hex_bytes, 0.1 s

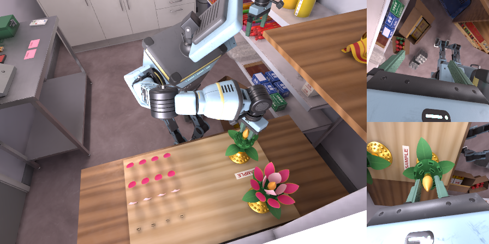R 212 695 439, 0 100 0, -57 0 82, 33. L 331 549 975, 0 100 0, -76 0 -65, 110. Base. Camera 890, -6 81 59, 100 7 0

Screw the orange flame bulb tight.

7FD7F48198018015A1B26800800800800800800000800800800
